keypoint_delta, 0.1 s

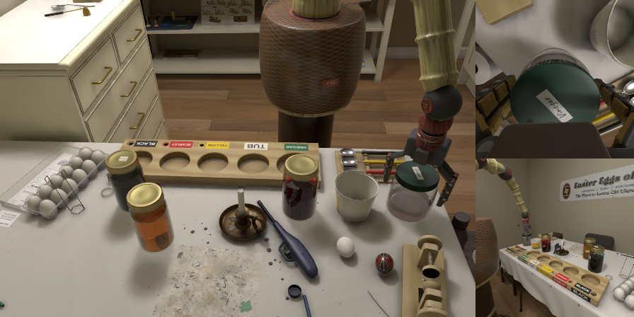R 429 764 775, -1 100 1, -80 -1 60, 132. Camera 837, -4 63 78, 100 6 0

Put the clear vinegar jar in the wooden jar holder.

R499499500502500500502501500
